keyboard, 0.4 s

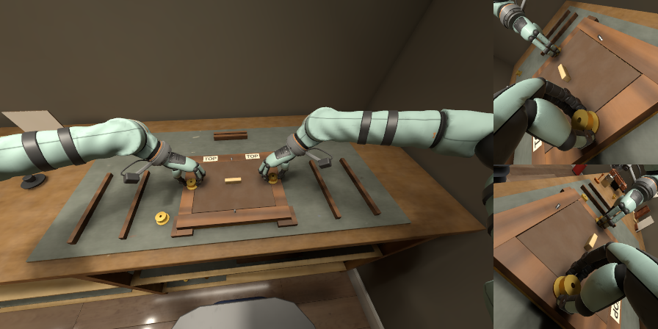R 89 411 314, 0 100 0, -99 0 -10, 25, tips 13 20 104, 20 57 106, 6 57 105. L -158 411 290, 0 100 0, -98 0 -19, 24, tips 13 -20 105, 20 -56 106, 5 -56 105. Base. Camera 461, 1 75 66, 100 -2 0

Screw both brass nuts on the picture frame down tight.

R> x19 thumb 3 28 -10 index -2 -12 -5 middle -1 -11 -6 L> x18 thumb 2 -23 -8 index -2 13 -4 middle -1 10 -5
